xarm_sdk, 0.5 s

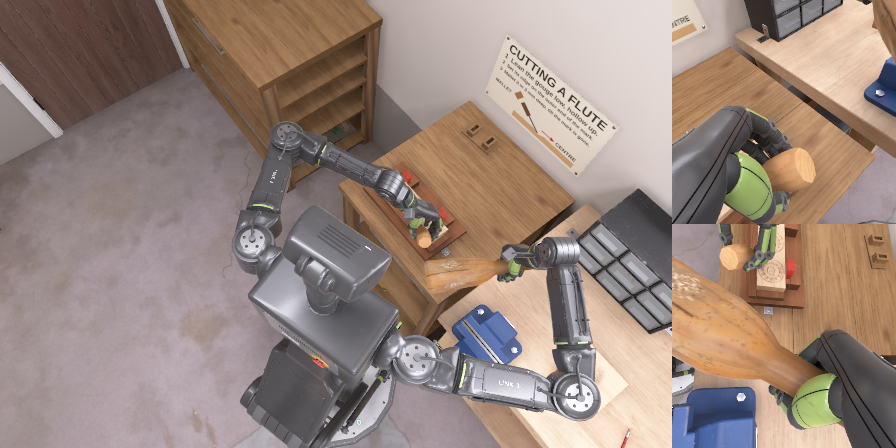R 385 -298 1072, -42 -13 -90, 65 64 -40, 0, tips 14 47 120, 21 49 125, 4 44 122, -12 47 122, -27 48 108. L 401 -65 989, -34 -29 -90, -76 65 8, 30, tips -1 -23 122, 22 -67 125, 5 -70 126, -13 -72 122, -27 -67 109. Base. Camera -173 -203 2278, 33 26 -91, 59 -81 -2
right.set_servo_cartesian([384.8, -298.0, 1072.3, -155.9, -10.5, 129.8])
right.set_gripper_position(0)
right.move_thumb(14.3, 47.4, 119.8)
right.move_index(21.5, 49.2, 125.1)
right.move_middle(3.9, 43.6, 122.1)
right.move_ring(-12.0, 47.3, 121.9)
right.move_little(-27.1, 47.7, 108.4)
left.set_servo_cartesian([401.4, -65.2, 989.3, 174.9, -25.8, -128.2])
left.set_gripper_position(268)
left.move_thumb(-1.3, -23.2, 122.0)
left.move_index(21.6, -66.8, 124.8)
left.move_middle(4.9, -70.1, 125.6)
left.move_ring(-12.5, -71.8, 122.4)
left.move_little(-27.2, -66.8, 108.9)
base.move(0.0, 0.0, 0.0)

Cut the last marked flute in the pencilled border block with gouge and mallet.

right.set_servo_cartesian([384.4, -297.6, 1074.3, -156.2, -11.6, 129.9])
right.move_thumb(22.3, 83.4, 95.8)
right.move_index(17.5, 18.2, 106.1)
right.move_middle(5.4, 35.6, 116.8)
right.move_little(-27.1, 48.4, 108.6)
left.set_servo_cartesian([402.1, -69.6, 986.3, 170.9, -25.2, -122.8])
left.set_gripper_position(139)
left.move_thumb(8.6, -59.1, 110.4)
left.move_index(20.5, -50.4, 119.6)
left.move_middle(4.4, -59.0, 122.0)
left.move_ring(-12.1, -64.8, 120.9)
left.move_little(-27.2, -66.7, 108.9)
base.move(0.2, 0.1, 0.0)
